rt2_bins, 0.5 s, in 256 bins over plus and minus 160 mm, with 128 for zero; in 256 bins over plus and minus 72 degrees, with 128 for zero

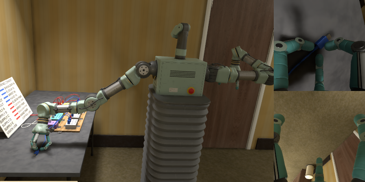R 232 -473 367, 0 0 -100, 100 0 0, 142, tips 0 -82 147, 71 41 147, -71 41 147. L -120 802 16, -54 6 -84, -84 8 54, 25, tips 0 20 133, 17 -10 133, -18 -10 132. Base. Camera -1266 388 719, 96 -11 -27, -9 -99 7

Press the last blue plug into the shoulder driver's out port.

0 128 127 128 128 128 128 0 128 128 128 128 128 128 128 128 128 128 127 121 128 128 128 210 128 128 128 128 128 128 128 128 128 128 128 128
